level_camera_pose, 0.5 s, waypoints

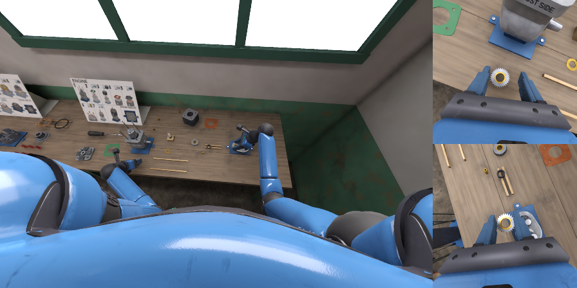R 114 742 420, -51 85 14, 27 0 96, 38. L -504 821 348, -8 82 57, 99 0 14, 62. Base. Head 5 60. Camera 860, 0 87 50, 100 0 0
R529685355449585514527500596038 L374705337492582557599500514062 B500500500 E500500

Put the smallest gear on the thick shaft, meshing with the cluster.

R543688366449585512523500597001 E500499
